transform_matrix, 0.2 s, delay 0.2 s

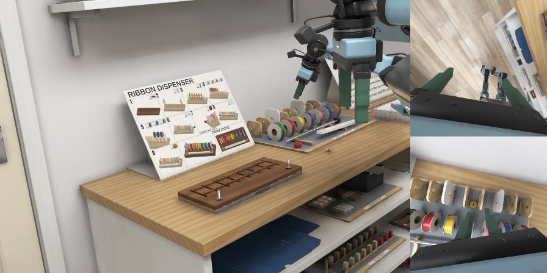R 368 -744 134, 33 -30 -90, -38 -91 16, 28. L 393 284 319, 0 0 -100, 0 -100 0, 110. Base. Camera 581 1113 523, 8 -96 -28, -99 -6 -8
right matrix: 0.865 -0.377 0.330 0.368 -0.284 -0.912 -0.297 -0.744 0.413 0.163 -0.896 0.134; gripper: 0.028
left matrix: 1.000 0.000 0.000 0.393 0.000 -1.000 0.000 0.284 0.000 0.000 -1.000 0.319; gripper: 0.110
base: 0.000 0.000 0.000

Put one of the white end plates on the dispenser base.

right matrix: 0.659 -0.658 0.365 0.363 -0.568 -0.753 -0.333 -0.811 0.494 0.012 -0.869 0.117
